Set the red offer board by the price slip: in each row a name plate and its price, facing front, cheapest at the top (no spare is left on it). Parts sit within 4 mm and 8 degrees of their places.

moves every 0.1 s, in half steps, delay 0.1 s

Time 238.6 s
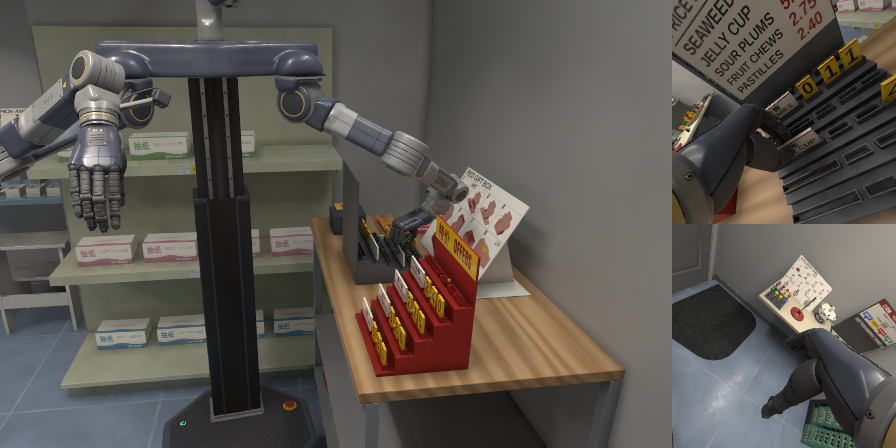C521 R409572454500600500526500403096t515488623i521606624m504606625r487607622l472604602e337559500 L548655609484599497598516514004t515463624i524444625m506444625r490459566l479461559e541572561

Lt500498499i500501499m499500499
Lt501492498i499502499m499501499r500500498l500500499
Lt501487496i499502498m500503498r500500497l500500497
Li499504498
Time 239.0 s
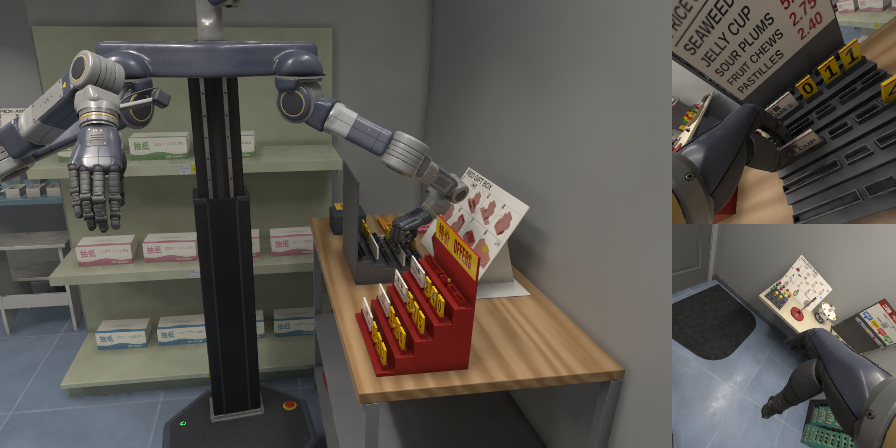C521 R409572454500600500526500403096t515488623i521606624m504606625r487607622l472604602e337559500 L548655609485599497598516514002t515463624i524446625m506446625r490459565l479461559e541572561

Li499506498m500505498r500500497l501499497
Lr500500497
L496488500l501499498
L496472496502504500500r500500497l500500498e498482480
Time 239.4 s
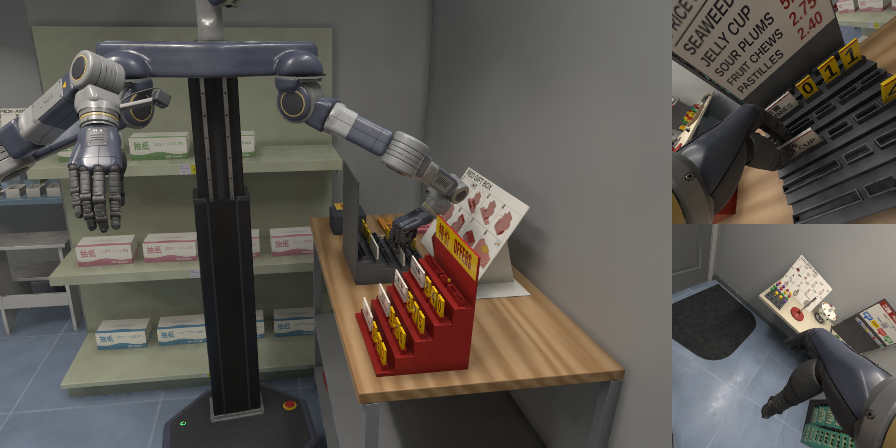C521 R409572454500600500526500403096t515488623i521606624m504606625r487607622l472604602e337559500 L548655609484599497598516514001t515462624i524446625m507446625r490459561l479460555e541572561

L495456486506516499500e485476451
L491446469510534497500r500499497l500500498e460478413
L484440453516550497500e427482382
L478436440520562496500e394484371
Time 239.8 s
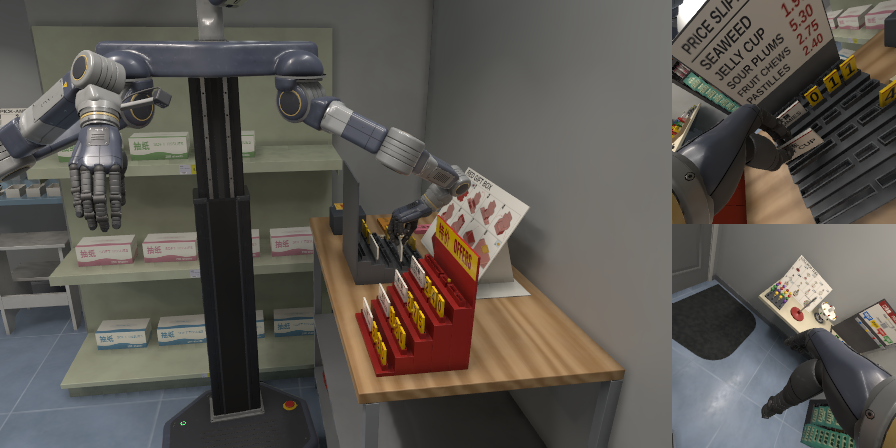C521 R410572454500600500526500403096t515488623i521606624m504606625r487607622l472604602e337559500 L547645605486599505599514497001t515462624i524446625m507446625r490459558l479460552e537568551

L474436434520568494500r500499498l500499499e366488378
L472440432518570496500e348490396
L469446429518572498500e336492419
L469450425518572500500e326496444
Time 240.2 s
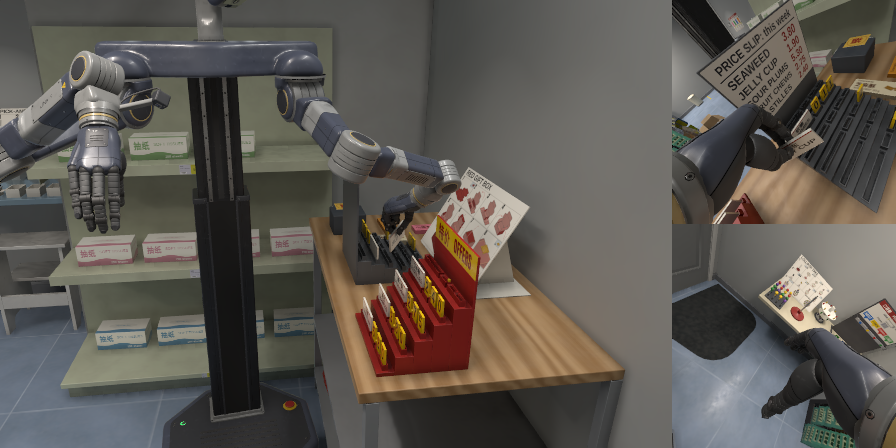C521 R409572454500600500526500403096t515488623i521606624m504606625r487607622l472604602e337559500 L542632591498597524586514450001t515462624i524446625m507446625r490458556l478459551e509565525

L469456423518570502500e326500470
L473464422520570504500e337502493
L478470420520570504500e350504512
L487474421518572504500e368506526
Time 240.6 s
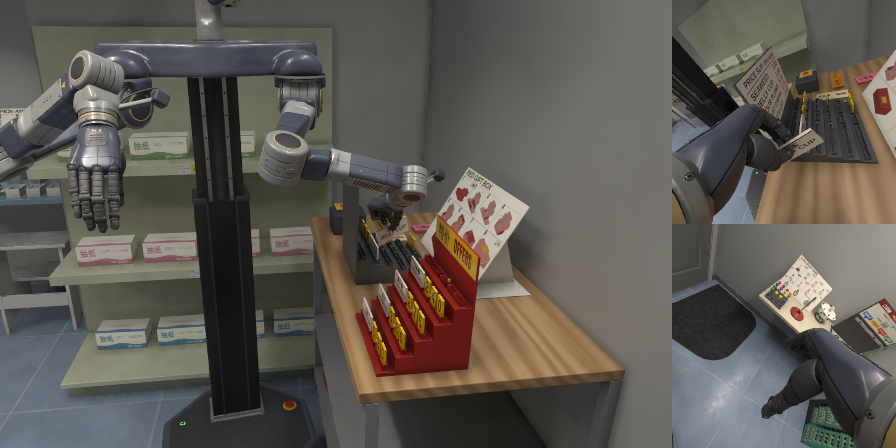C521 R409572454500600500526500403096t515488623i521606624m504606625r487607622l472604602e337559500 L536622572515592536542527413001t515462624i524446625m507446625r490458556l478459551e464564518

L495478424516572504500e387508535
L503484427516572504500e403514541
L510486435514572503500e416512544
L513488441510572501500e422512549
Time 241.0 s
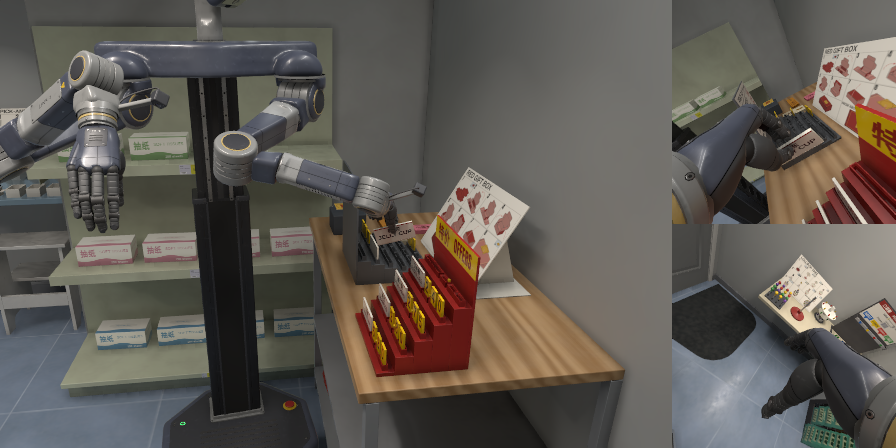C521 R409572454500600500526500403096t515488623i521606624m504606625r487607622l472604602e337559500 L536618557530589535497538407001t515462624i524446625m507446625r490458556l478459551e446566524

L511488449508572501500e425512555
L508488457506572501500e429508559
L507488465506574499500e435502560
L509490469506574499500
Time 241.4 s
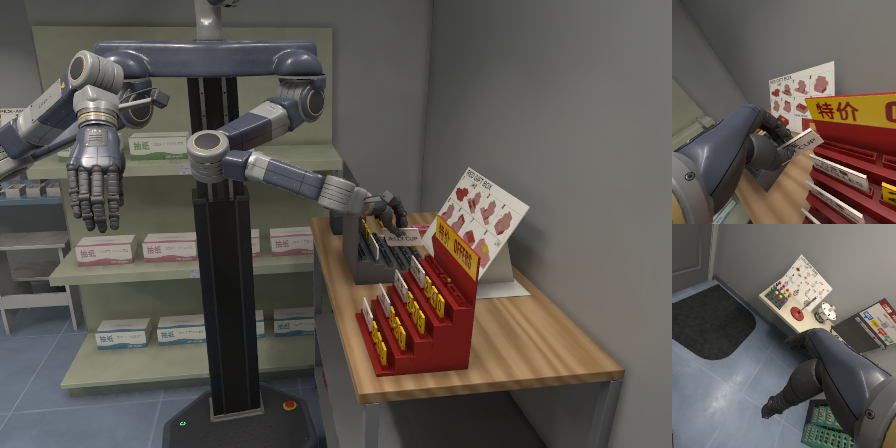C521 R409572454500600500526500403096t515488623i521606624m504606625r487607622l472604602e337559500 L539615545545587520449543425001t515462624i524446625m507446625r490458556l478459551e430568536

L514492473508570499500
L518496478512566497500e477496528
L529504483517554492500e495512514
L541514488525540488500
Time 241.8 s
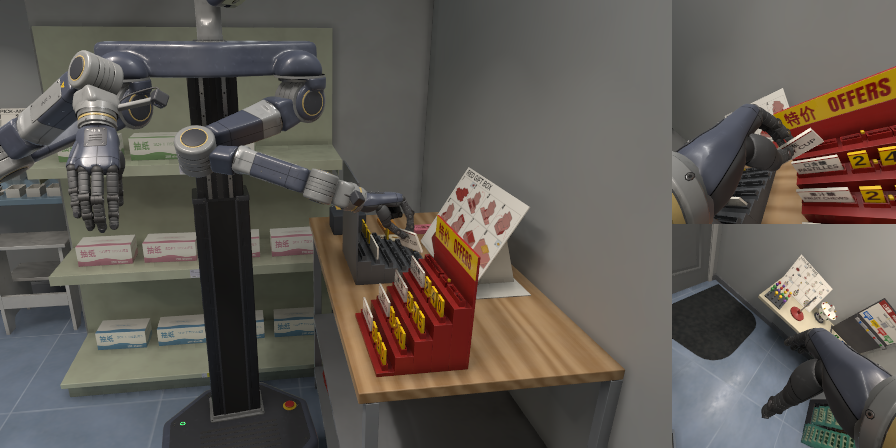C521 R409572454500600500526500403096t515488623i521606624m504606625r487607622l472604602e337559500 L542614538551586502420549464001t515462624i524446625m507446625r490458556l478459551e420568546

L546522494527524483500
L542528498524512482500
L530526501517504486500
L514522505507500493500
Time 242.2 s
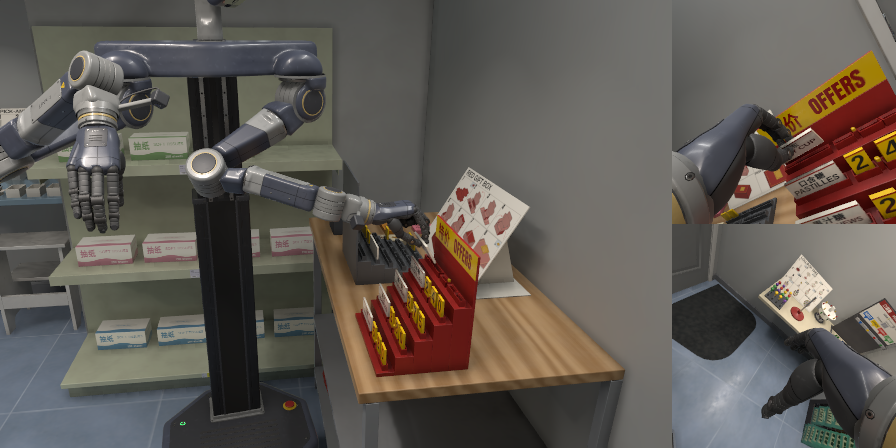C521 R409572454500600500526500403096t515488623i521606624m504606625r487607622l472604602e337559500 L552619537563577509423563488001t515462624i524446625m507446625r490458556l478459551e426585553

L504516504
L500510502
hold
hold
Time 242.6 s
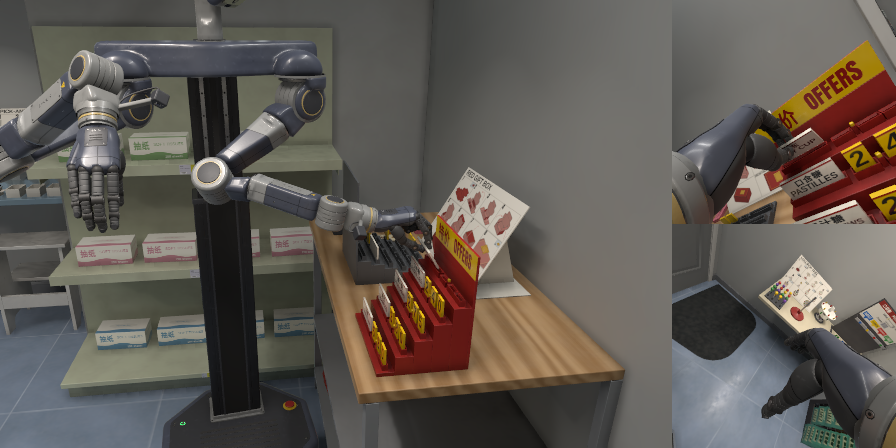C521 R409572454500600500526500403096t515488623i521606624m504606625r487607622l472604602e337559500 L553622537563577510424564489001t515462624i524446625m507446625r490458556l478459551e427588554

hold
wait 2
L503500506
hold
L502500504
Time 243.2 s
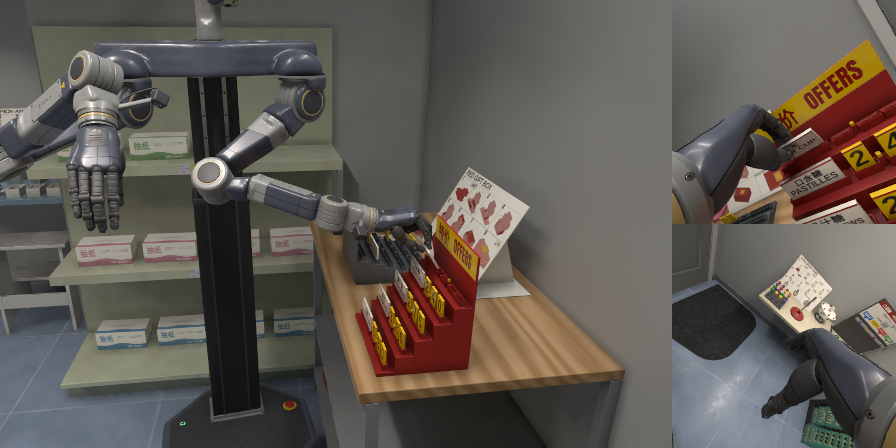C521 R409572454500600500526500403096t515488623i521606624m504606625r487607622l472604602e337559500 L553622537563577510424564489001t515462624i524446625m507446625r490458556l478459551e427588554

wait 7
L502500504
L504500504
L507502505500498498500
hold
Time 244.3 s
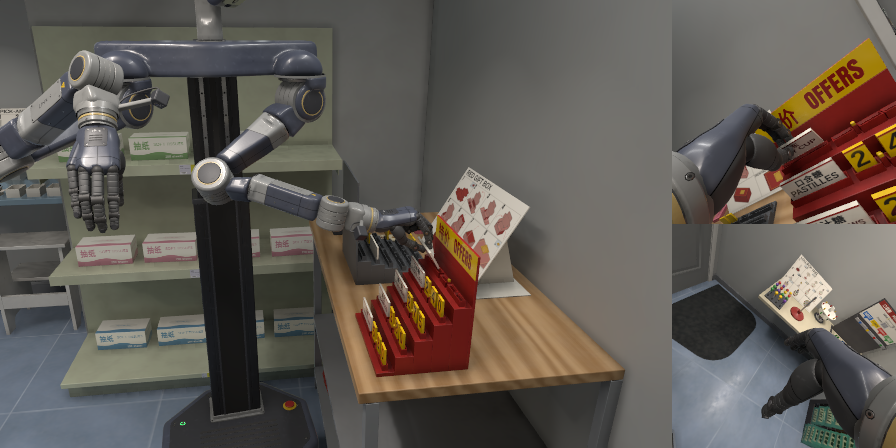C521 R409572454500600500526500403096t515488623i521606624m504606625r487607622l472604602e337559500 L553622537563577510424564489001t515462624i524446625m507446625r490458556l478459551e427588554

L502502504t502490497m499506497r499499500l500499500
L502504504
L502512504
L504516504
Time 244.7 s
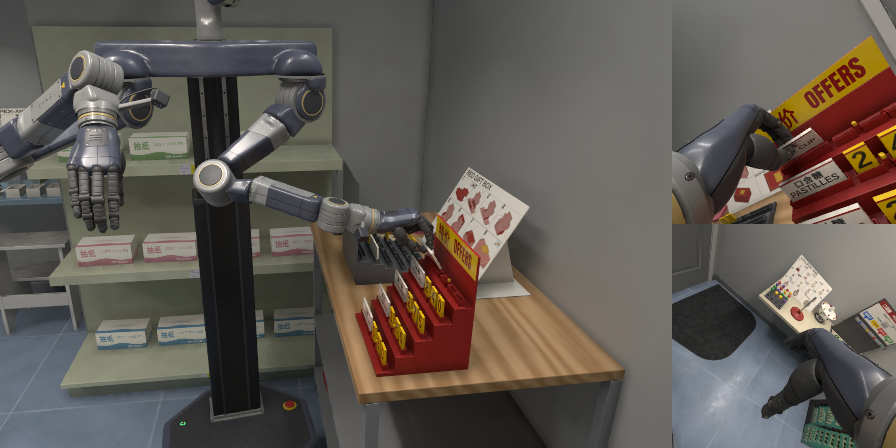C521 R409572454500600500526500403096t515488623i521606624m504606625r487607622l472604602e337559500 L554622538564576511425565488001t516462624i524446625m506446625r490457556l478458551e428589555

L510510503
L518502504e512498479
L523500506e516498474
L523502506e517504484
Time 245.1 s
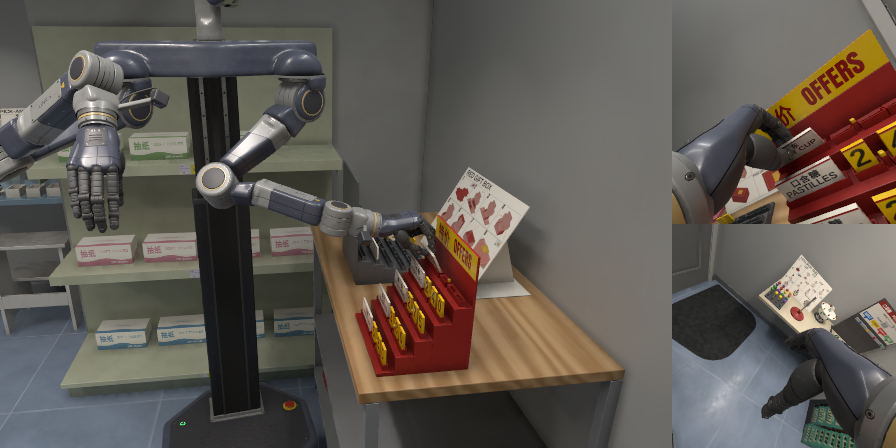C521 R409572454500600500526500403096t515488623i521606624m504606625r487607622l472604602e337559500 L556624538564576511425565488001t516462624i524446625m506446625r490457556l478458551e430590554

L516506504e514510495
L509508505e508510501
L502506504e504506504
L500504502e502504502
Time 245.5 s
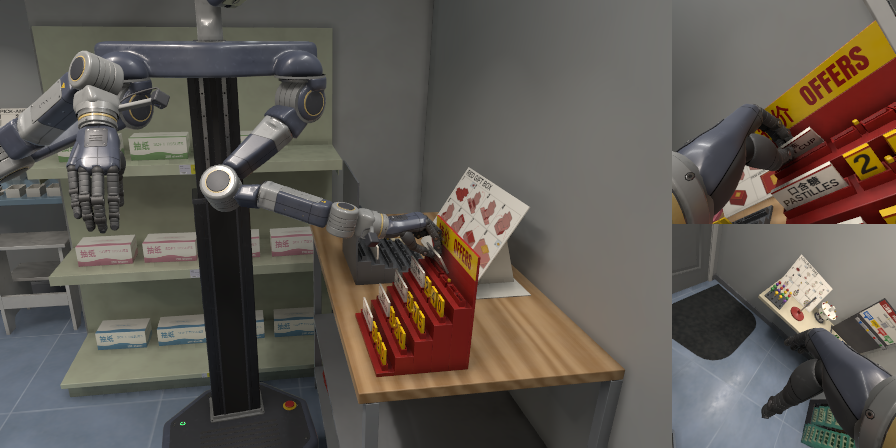C521 R409572454500600500526500403096t515488623i521606624m504606625r487607622l472604602e337560500 L559626538564576511425565488001t516462624i524446625m506446625r490457556l478458551e432591552

Le502502500
hold
hold
Lt500490497m500505498
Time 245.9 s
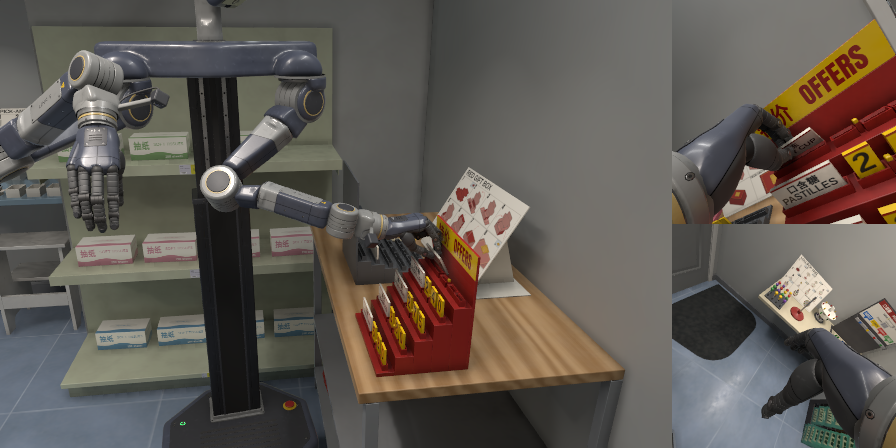C521 R409572454500600500526500403096t515488623i521606624m504606625r487607622l472604602e337559500 L559626538564576511425565488001t516462624i524446625m506446625r490457556l478458551e432592552

hold
L498492502
L494484503
L488478501
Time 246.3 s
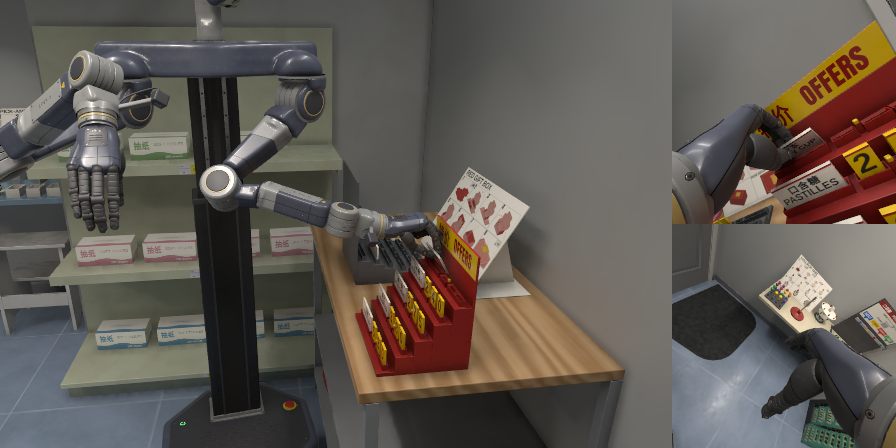C521 R409572454500600500526500403096t515488623i521606624m504606625r487607622l472604602e337559500 L559625538564576511425565488001t515462624i524446625m506446625r490457556l478458551e432591552

L484474499
L482480500
L482490500
L486500501
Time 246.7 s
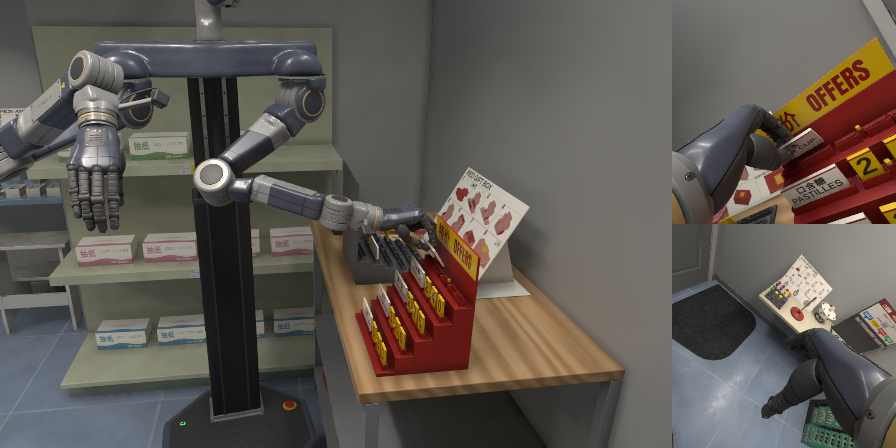C521 R409572454500600500526500403096t515488623i521606624m504606625r487607622l472604602e337559500 L555621538564576510425565488001t515462624i524446625m506446625r490457556l478458551e429588552

L492502501
L496504502
hold
hold
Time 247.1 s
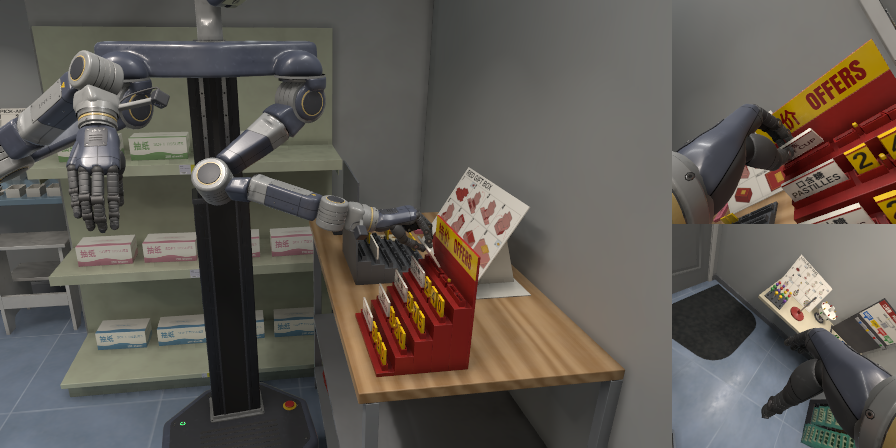C521 R409572454500600500526500403096t515488623i521606624m504606625r487607622l472604602e337559500 L553621538564576511425565488001t515462624i524446625m506446625r490457556l478458551e427588554

L500500502
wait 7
L502504502500500502500
L504510502502500504500
L506514501
L506514503
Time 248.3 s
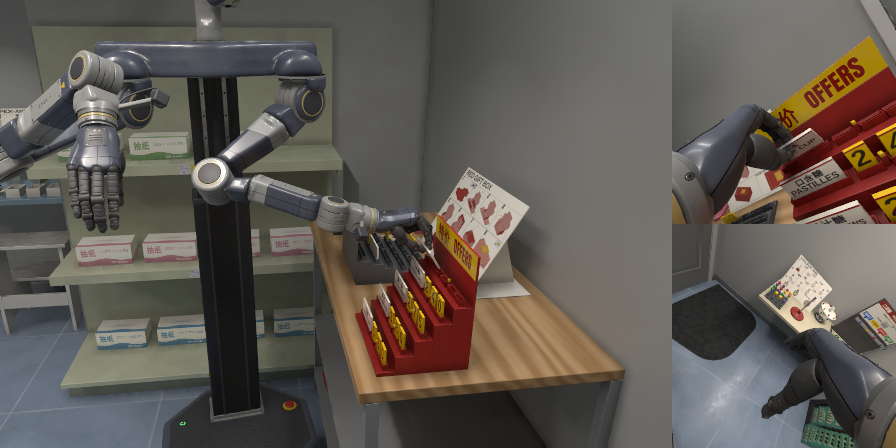C521 R409572454500600500526500403096t515488623i521606624m504606625r487607622l472604602e337559500 L553622537563577511424564488001t515462624i524446625m506446625r490457556l478458551e428588553

L506512503
L504508504
hold
hold
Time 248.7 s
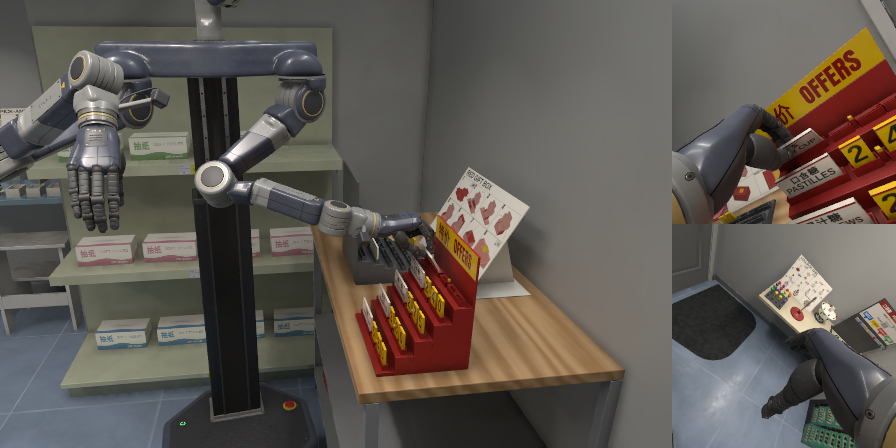C521 R409572454500600500526500403096t515488623i521606624m504606625r487607622l472604602e337559500 L554625538563577512424564489001t515462624i524446625m506446625r490457556l478458551e429590554

L500500502
hold
hold
L506500503
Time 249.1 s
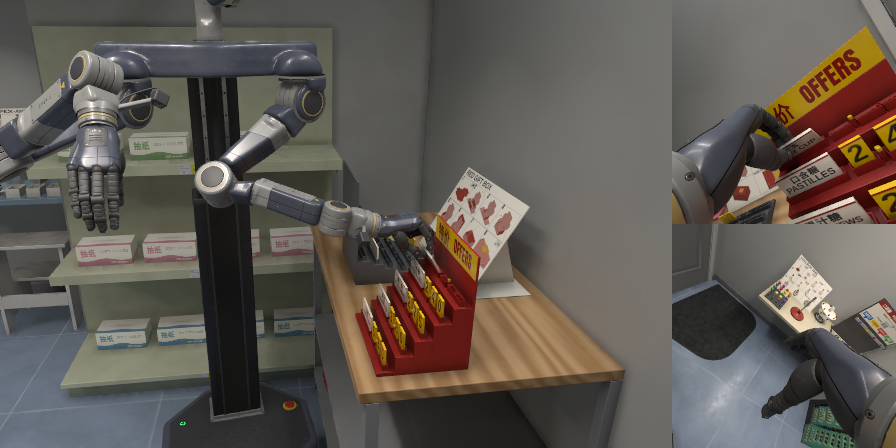C521 R409572454500600500526500403096t515488623i521606624m504606625r487607622l472604602e337559500 L554625538563577511424564489001t515462624i524446625m506446625r490457556l478458551e429590554

L513500505
L516500504
L518500504
L516502504
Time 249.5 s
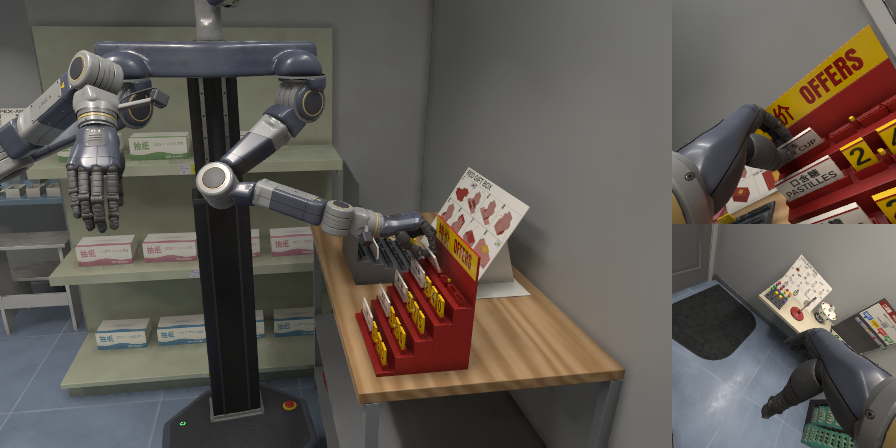C521 R409572454500600500526500403096t515488623i521606624m504606625r487607622l472604602e337559500 L556625538563577511424564489001t515462624i524446625m506446625r490457556l478458551e430590552

L514504505
L513504505i498507497m500506496
hold
L506502503
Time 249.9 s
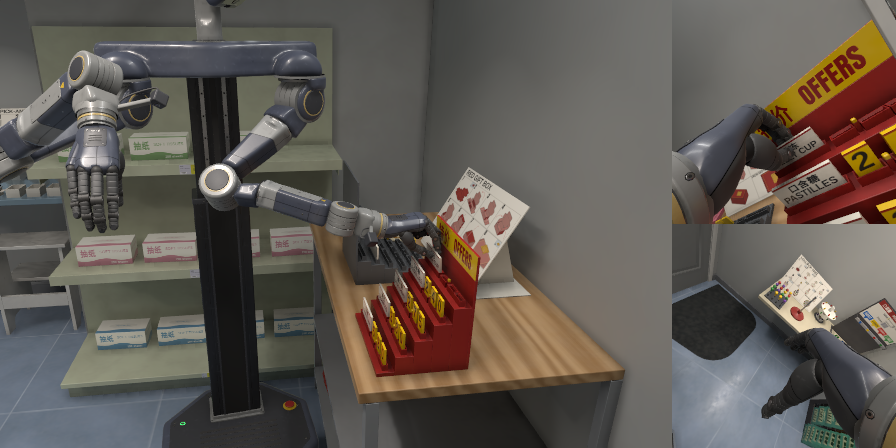C521 R409572454500600500526500403096t515488623i521606624m504606625r487607622l472604602e337559500 L558626538562577512423563489002t515462624i524445626m507445626r490457556l478458551e432591551

hold
hold
L504502504t500495498i499504498m499503498
L504500504t500501500i500501500m500501500
L502498504t500502500i500499500m500499500
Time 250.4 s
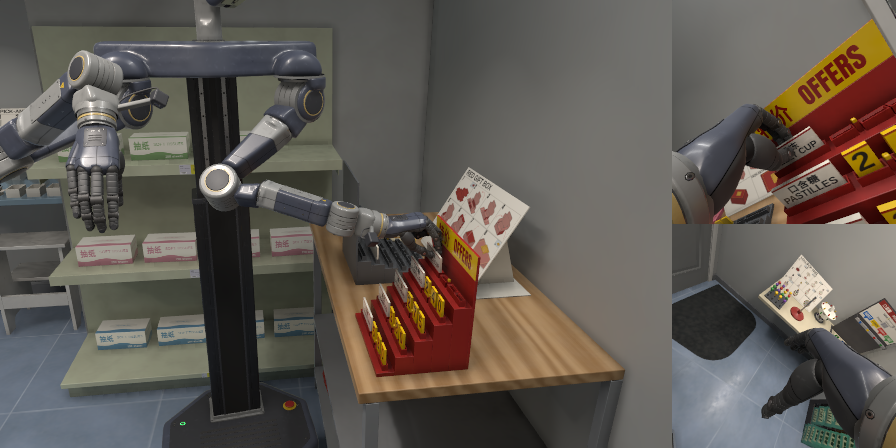C521 R409572454500600500526500403096t515488623i521606624m504606625r487607622l472604602e337559500 L559626538562578511423563489003t515462624i524444626m507444626r490457556l478458551e432591551

Lt500503500i500498500m500497500e500496498
L500498502t500503500i500496499m500496499
Lt500507500i500492499m500491499r500501502l500501501
L500494504t500507500i500494500m500490500r500500504l500500503
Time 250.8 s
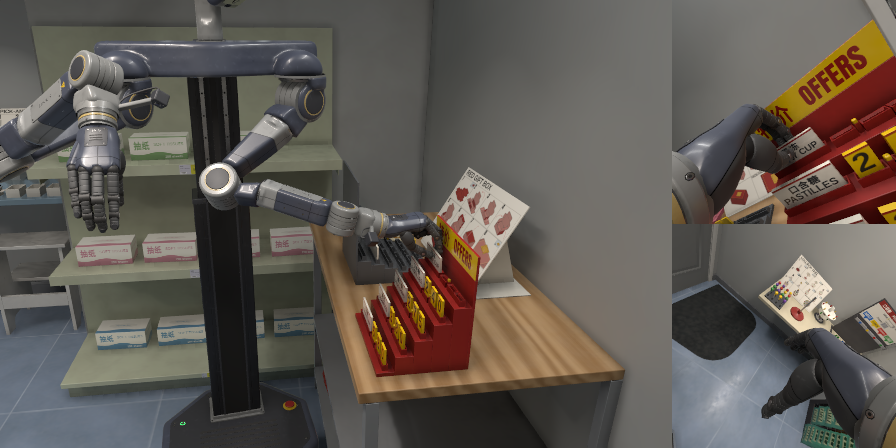C521 R409572454500600500526500403096t515488623i521606624m504606625r487607622l472604602e337559500 L559625538562577511424563489008t515466624i524442625m507443625r490457556l478458551e432590550

L502488504t500504500m500490501r500502505l500501503
L504484504m499490502r500501503l501502506
L505482506t500499500m499490503r500500502
L499474508498496500500m500489503r500500502l500500503
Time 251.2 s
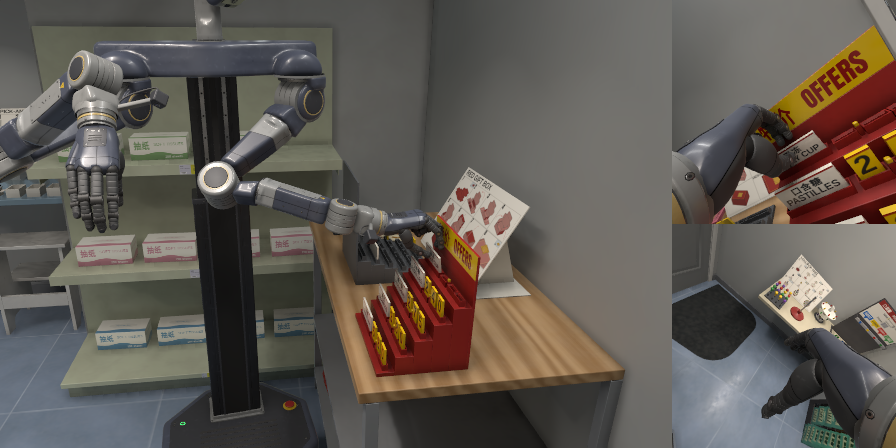C521 R409572454500600500526500403096t515488623i521606624m504606625r487607622l472604602e337559500 L558623538563577511424564489019t515472624i524436625m506440623r490459561l478460555e432589550

L493464511498490502500m500489503r500500502l500500502
L484460518496480502500m500491503r500500502
L474462524492470501500m500494502r500500502
L469464531488460501500m500502500e490466481
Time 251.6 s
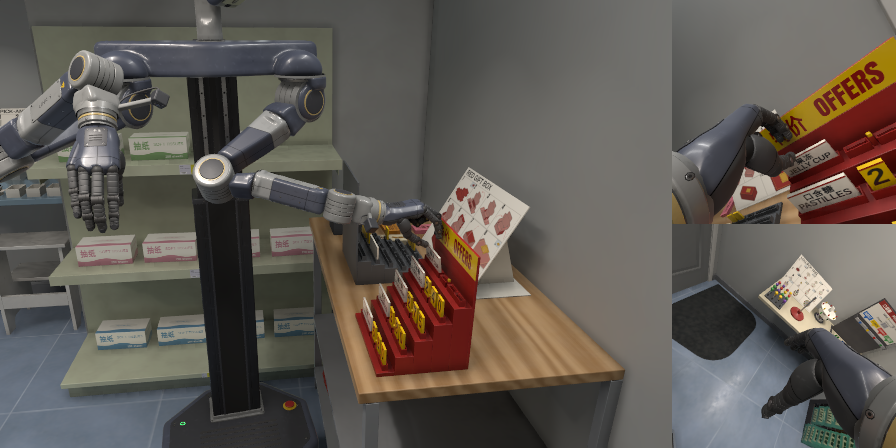C521 R409572454500600500526500403096t515488623i521606624m504606625r487607622l472604602e337559500 L556617540561578515424563482023t515471624i524436625m506430626r490459564l478461559e429583547

L467464539486452501500m501506499l501500500e497462470
L470470545486448501500m501506499r500501501e509468467
L476478546488446501500m500504499e519476464
L483490550488446501500r500501501e530480459
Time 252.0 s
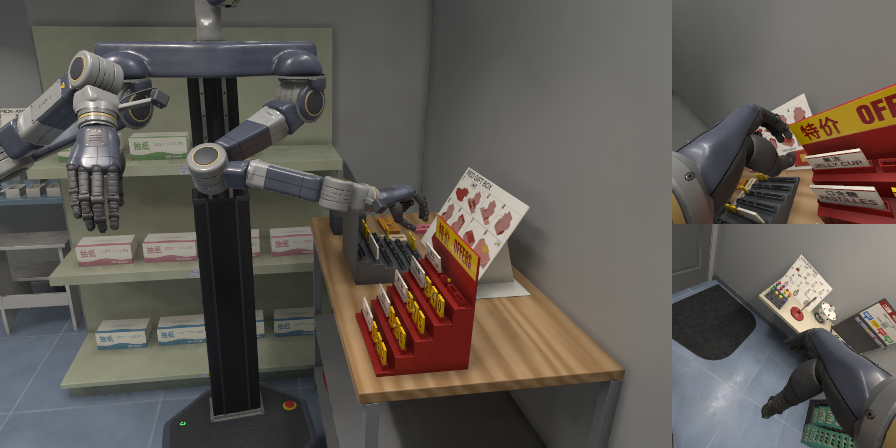C521 R409572454500600500526500403096t515488623i521606624m504606625r487607622l472604602e337559500 L548609548553580527436559451021t515471624i524436625m507434626r490459565l479461559e428576542

L489500555488446501500e540482454
L493506559488446499500e552486453
L498512560488448499500e560488452
L500516562488448501500
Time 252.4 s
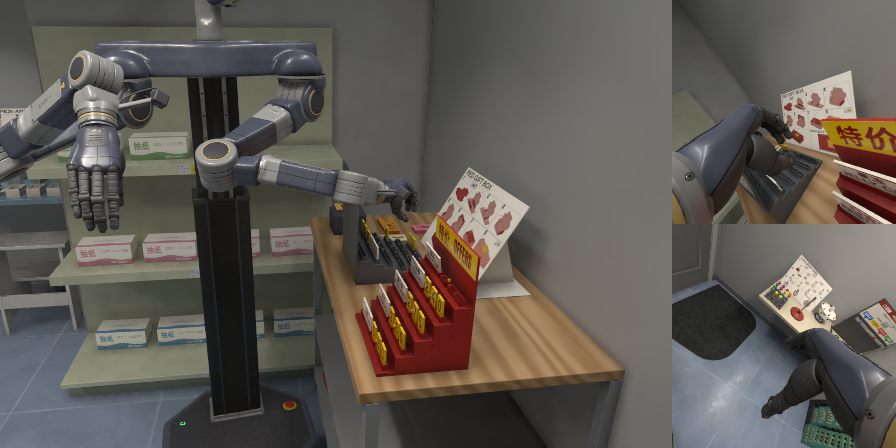C521 R409572454500600500526500403096t515488623i521606624m504606625r487607622l472604602e337559500 L545609560540583539461553425020t515471624i524436625m506435625r490460566l479461559e436572533

L500518564488446501500
L500518566488446501500e585494460
L500520568488448501500e591488463
L499518570488448501500e596488469
